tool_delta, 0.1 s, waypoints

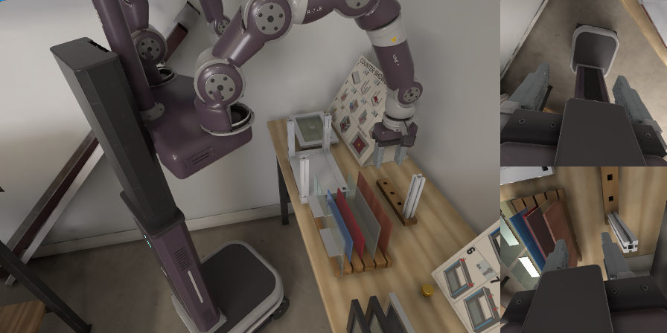R 321 589 680, -1 100 1, 99 1 11, 50. L -128 490 1028, 0 100 0, 64 0 -77, 94. Base. Camera 813, -7 64 77, 99 12 0

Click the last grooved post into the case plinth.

R487525503499499502499 L500500500 B500500500
